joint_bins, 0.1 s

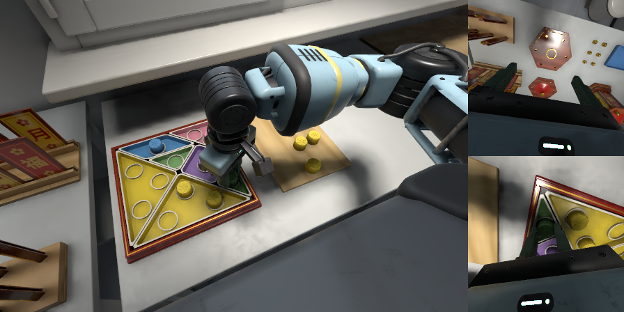R joints 112 34 -85 118 81 -94 53, 432 -112 47, 0 -1 -100, -51 86 -1, 31. L joints 35 113 12 89 114 -102 4, 405 560 308, 0 0 -100, 0 100 0, 110. Torso joints 305. Base. Head -23 55. Camera 212 -28 454, 53 -22 -82, -39 -92 0

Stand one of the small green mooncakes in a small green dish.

128 128 128 128 128 128 128 107 128 128 128 128 128 128 128 255 128 128 128 128 128 128
